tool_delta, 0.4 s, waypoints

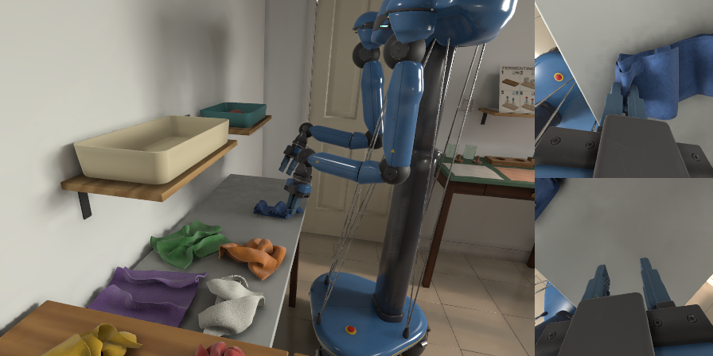R 99 488 1409, -45 83 -34, -60 0 80, 44. L 108 555 1118, -24 96 -10, -73 -11 68, 10. Base. Camera 577, 1 35 94, 100 -2 0

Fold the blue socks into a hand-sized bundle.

R500500500 L499500504498500499495 B500500500
